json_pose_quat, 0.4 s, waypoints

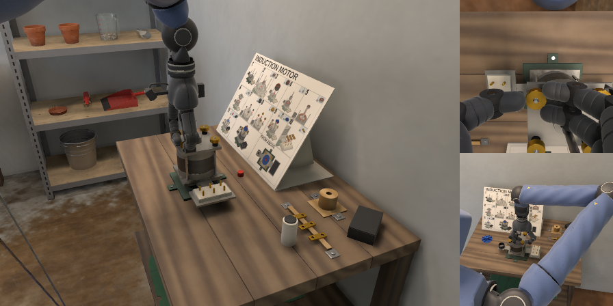R 628 -97 140, -1 0 -100, -2 100 0, 17, tips 0 -24 158, 15 16 160, -15 16 160. Base. Camera 481 -882 542, 28 84 -47, 95 -31 0
{"arm": {"position": [0.628, -0.097, 0.140], "rotation": [0.005, 0.011, -1.000, 0.002], "gripper": 0.017, "thumb": [0.000, -0.024, 0.158], "index": [0.015, 0.016, 0.160], "middle": [-0.015, 0.016, 0.160]}, "base": [0.000, 0.000, 0.000]}

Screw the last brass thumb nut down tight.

{"arm": {"position": [0.630, -0.100, 0.146], "rotation": [0.004, 0.275, -0.961, 0.002], "gripper": 0.026, "thumb": [0.000, -0.025, 0.159], "index": [0.015, 0.023, 0.160], "middle": [-0.015, 0.023, 0.160]}, "base": [0.000, 0.000, 0.001]}
